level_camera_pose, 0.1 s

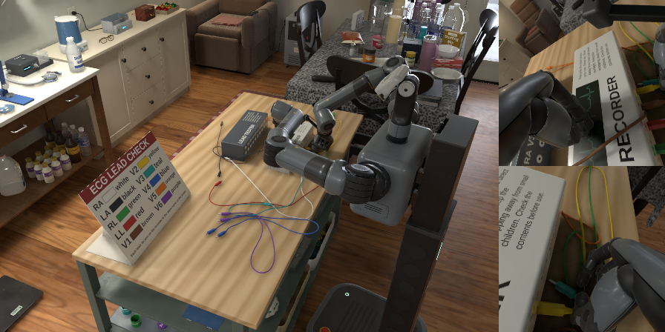R 301 1117 1729, -36 93 -3, 64 27 72, 1, tips 18 33 107, 25 56 109, 6 44 70, -13 41 62. L 149 1029 1696, 1 100 0, -6 0 -100, 0, tips 14 -44 122, 24 -49 124, 6 -51 124, -13 -52 121. Base. Camera 1129, 0 57 82, 100 0 0
R575779682464593497564527572001t500500500i500500500m500500500r500500500 L537757674501600500494500400000t500500500i500500500m500500500r500500500 B500500500

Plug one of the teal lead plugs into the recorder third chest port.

R577780686467594503566520573000t500502500i500500499m500500502r500500501 L537761674501600498494499400000t505484494i499510496m500506498
